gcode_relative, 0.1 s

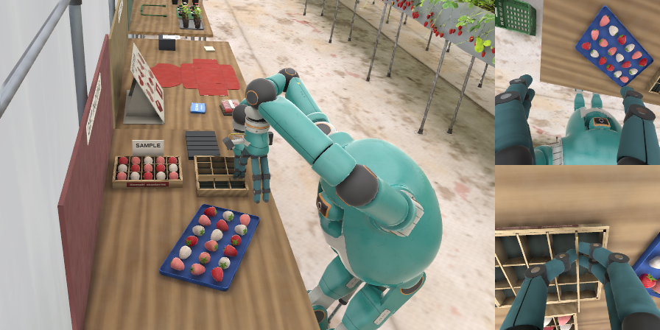R 336 -352 63, 1 6 -100, 17 98 7, 0, tips 0 -8 145, 12 7 146, -12 6 147. L 484 140 354, 0 0 -100, 0 -100 0, 126, tips 0 75 145, 12 -74 147, -12 -74 147. Camera 905 1157 1027, -32 -81 -50, -94 32 8

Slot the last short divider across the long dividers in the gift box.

T1 G91 G1 X-0.1 Y0.0 Z-2.3
